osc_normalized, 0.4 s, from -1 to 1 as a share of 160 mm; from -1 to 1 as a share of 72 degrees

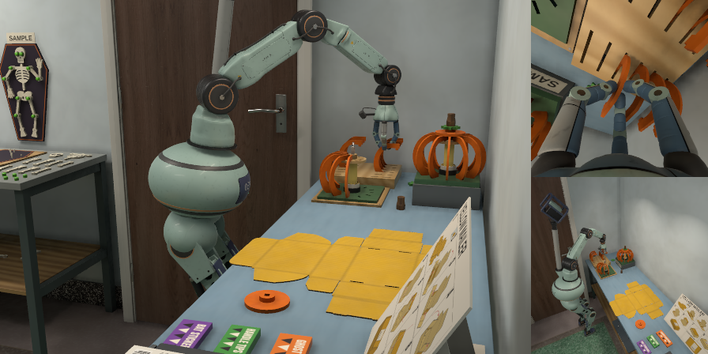R 523 272 912, 0 -3 -100, 16 99 -3, 10, tips 0 -12 147, 11 7 147, -11 7 147. Base. Camera 447 -1857 1307, -16 96 -24, 99 17 -1

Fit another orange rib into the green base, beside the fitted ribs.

[0.000, 0.000, 0.044, 0.000, 0.000, 0.000, 0.92, 0.000, 0.123, -0.080, -0.136, -0.083, -0.105, 0.135, -0.079, -0.110, 0.000, 0.000, 0.000]
